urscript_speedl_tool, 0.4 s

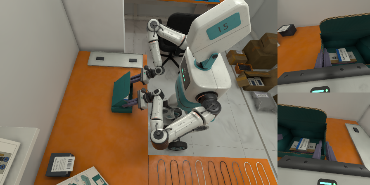R -28 942 705, -84 54 1, 4 3 100, 17. L -49 946 500, -84 54 -2, -4 -3 100, 2. Base. Camera 1793, 5 84 54, 100 -5 0

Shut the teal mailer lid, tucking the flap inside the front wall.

speedl(in_tool([0.022, 0.123, -0.043, 0.09, -0.08, -0.20]), a=5) # right
rq_move(221) # right
speedl(in_tool([0.000, 0.000, 0.000, 0.00, 0.00, 0.00]), a=5) # left
rq_move(255) # left
set_base([0.000, 0.000, 0.000])
